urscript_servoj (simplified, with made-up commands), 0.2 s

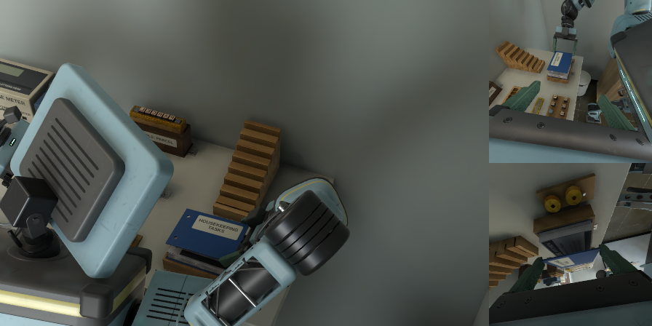R joints 26 146 -18 126 19 46 63, 401 -287 97, 12 67 -73, -98 19 1, 104. L joints 104 34 -26 129 -71 83 -7, 365 61 255, -2 -84 -54, -98 11 -14, 110. Torso joints 283. Base. Camera -530 -492 1295, 69 14 -71, 20 -98 0
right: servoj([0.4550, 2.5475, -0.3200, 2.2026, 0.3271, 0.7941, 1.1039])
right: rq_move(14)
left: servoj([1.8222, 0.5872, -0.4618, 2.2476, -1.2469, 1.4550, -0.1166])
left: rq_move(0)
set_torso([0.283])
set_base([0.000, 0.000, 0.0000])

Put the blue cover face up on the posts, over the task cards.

right: servoj([0.4480, 2.5336, -0.3189, 2.2038, 0.3131, 0.7829, 1.1050])
right: rq_move(32)
left: servoj([1.8176, 0.5875, -0.4629, 2.2489, -1.2492, 1.4539, -0.1186])
set_torso([0.285])
